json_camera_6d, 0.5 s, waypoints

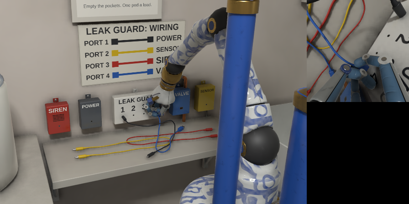R 10 60 1415, -27 79 55, -35 -61 71, 14, tips 0 26 97, 8 -5 124, -7 -5 124. Camera 613, 1 -94 -35
{"arm": {"position": [0.010, 0.060, 1.415], "rotation": [-0.897, 0.001, -0.442, -0.349, -0.615, 0.707], "gripper": 0.014, "thumb": [0.000, 0.026, 0.097], "index": [0.008, -0.005, 0.124], "middle": [-0.007, -0.005, 0.124]}}

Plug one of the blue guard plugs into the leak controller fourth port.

{"arm": {"position": [0.013, 0.060, 1.408], "rotation": [-0.901, 0.004, -0.433, -0.343, -0.616, 0.709], "gripper": 0.014, "thumb": [0.000, 0.027, 0.099], "index": [-0.009, 0.000, 0.115], "middle": [0.009, 0.000, 0.115]}}
